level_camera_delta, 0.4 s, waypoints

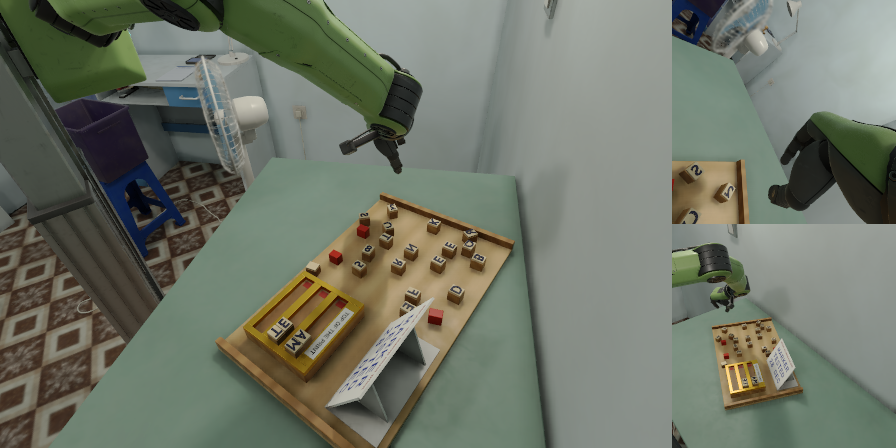R 77 389 642, 29 94 21, -23 -14 96, 18, tips 15 24 124, 15 70 125, 7 43 74, -10 41 66. Base. Camera 1361, -5 64 76, 100 8 0

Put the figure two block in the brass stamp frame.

R500599501499510501500t500499500i500500500m500500500r500500500
